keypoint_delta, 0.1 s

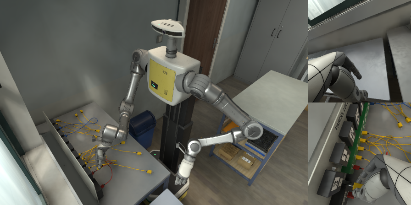R -284 994 661, -1 68 -73, -49 64 60, 4, tips 16 36 135, 18 64 136, 7 49 68, -11 47 60. L 181 1028 611, -17 98 5, 30 0 95, 18, tips 15 -27 135, 16 -75 136, 7 -47 80, -11 -43 72. Base. Camera 1146, 3 61 79, 100 -4 0

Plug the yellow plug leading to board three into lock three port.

R486511489499501501503495495t504525491i503476490m500500500r500499500 L499500500500500495502500503t500500500i500500500m500500500r500500500 B500500500
